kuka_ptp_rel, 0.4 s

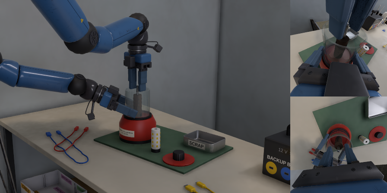R joints -23 37 61 0 -98 -162, 600 7 203, 0 1 -100, 9 -100 -1, 39. L joints -12 4 71 65 -27 -74, 590 16 118, 71 -57 -41, -63 -78 0, 94. Torso joints 800. Base. Camera -302 -1194 570, 59 76 -26, 79 -61 0

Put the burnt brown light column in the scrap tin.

R: PTP_REL {A1 0.07, A2 0.08, A3 -6.45, A4 0.00, A5 6.38, A6 -0.13}
